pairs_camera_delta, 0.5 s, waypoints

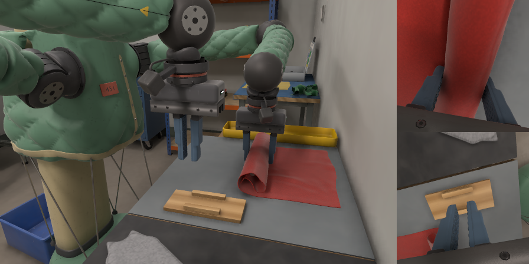R -16 34 491, 2 94 34, -95 -9 31, 13. L 150 61 715, 2 94 34, -95 -9 31, 48. Base. Camera 332, -2 -94 -34

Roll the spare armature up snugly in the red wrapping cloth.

R: position x=-1 y=-1 z=+0 rotation rx=+0.0 ry=+0.0 rz=-0.1 | L: position x=-88 y=-29 z=+21 rotation rx=-0.1 ry=+0.0 rz=+0.0 grip=-10 | base forward=+0 left=+0 turn_left=+0.0
